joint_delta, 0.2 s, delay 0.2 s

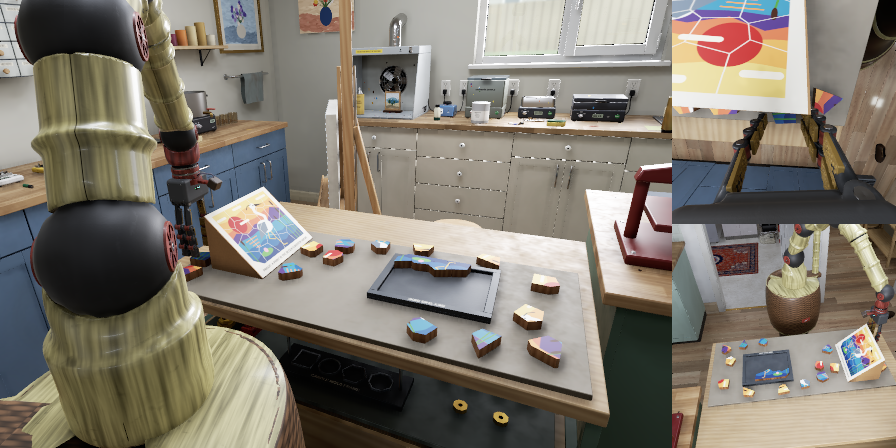R joints -19 23 31 83 0 42 -59, 607 194 917, 0 0 -100, -98 22 0, 55. Torso joints 244. Base. Camera -326 -277 1359, 92 11 -38, 11 -99 -3

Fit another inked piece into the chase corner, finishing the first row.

R501501501500500498499500 B500500500
